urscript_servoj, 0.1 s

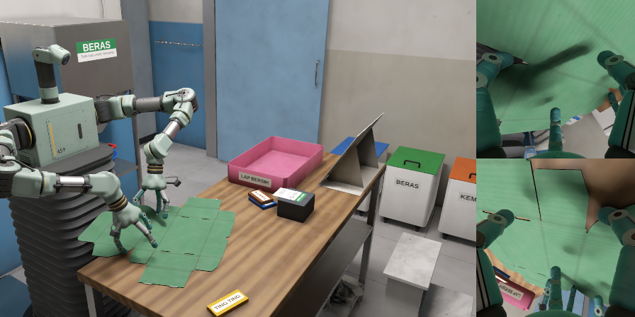R joints 92 35 -108 102 -116 60 63, 551 -97 891, 25 30 -92, -96 18 -20, 116, tips 0 -66 147, 59 31 147, -57 33 147. L joints 101 32 -122 120 -120 50 75, 444 68 882, 15 -34 -93, 98 -7 19, 116, tips 0 66 147, 57 -33 146, -57 -33 147. Torso joints 362. Base. Camera 1438 -922 1664, -49 79 -38, 85 53 1
servoj([1.6130, 0.6080, -1.8801, 1.7766, -2.0202, 1.0530, 1.0954]) # right
rq_move(46) # right
set_thumb([0.000, -0.066, 0.147]) # right
set_index([0.059, 0.031, 0.147]) # right
set_middle([-0.057, 0.033, 0.147]) # right
servoj([1.7690, 0.5668, -2.1353, 2.1028, -2.0874, 0.8659, 1.3066]) # left
rq_move(47) # left
set_thumb([0.000, 0.066, 0.147]) # left
set_index([0.057, -0.033, 0.146]) # left
set_middle([-0.057, -0.033, 0.147]) # left
set_torso([0.362])
set_base([0.000, 0.000, 0.0000])

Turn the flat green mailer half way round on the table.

servoj([1.6145, 0.6340, -1.8967, 1.9285, -2.0691, 1.0587, 1.1133]) # right
rq_move(38) # right
set_index([0.064, 0.038, 0.145]) # right
servoj([1.7803, 0.6095, -2.1492, 2.0466, -2.0151, 0.8460, 1.2278]) # left
rq_move(46) # left
set_index([0.057, -0.033, 0.147]) # left
set_base([0.000, 0.000, -0.0001])
